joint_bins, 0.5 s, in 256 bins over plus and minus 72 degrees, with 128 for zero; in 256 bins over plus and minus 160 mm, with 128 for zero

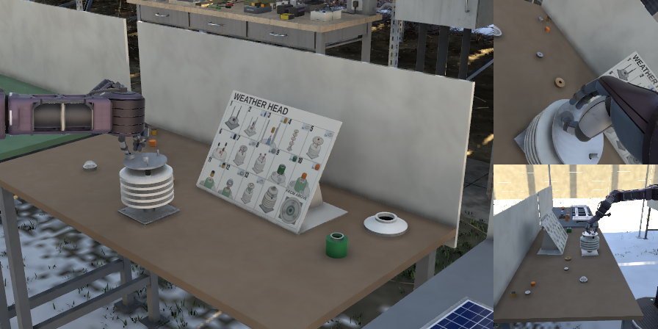R joints 81 44 -91 98 49 -64 64, 582 -144 174, 1 1 -100, 100 1 1, 26, tips 17 24 101, 20 62 107, 5 62 105, -8 34 55, -18 33 50. Torso joints 756. Base. Camera -740 -1252 791, 81 46 -36, 49 -87 -1

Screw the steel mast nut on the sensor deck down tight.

129 128 129 129 129 126 128 109 130 135 129 128 128 127 128 128 128 128 128 128 128 128 128 128 128 128 128
